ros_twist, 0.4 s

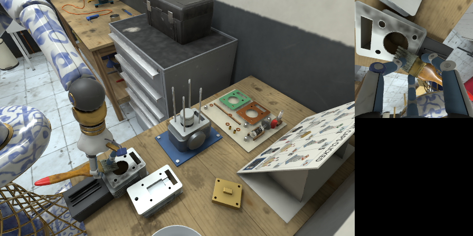R 334 -264 107, -23 -2 -97, -97 3 23, 44, tips 0 -27 147, 30 9 148, -29 10 148. Base. Camera 384 -653 622, 35 58 -73, 83 -56 -4

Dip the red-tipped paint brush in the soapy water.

twist: {linear: {x: 0.094, y: -0.002, z: 0.024}, angular: {x: 0.00, y: 0.00, z: 0.00}}
gripper: {position: 0.024}
thumb: {thumb_x: 0.000, thumb_y: -0.007, thumb_z: -0.001}
index: {index_x: 0.000, index_y: 0.000, index_z: 0.000}
middle: {middle_x: 0.000, middle_y: 0.000, middle_z: 0.000}
cmd_vel: {linear: {x: 0.000, y: 0.000}, angular: {z: 0.000}}
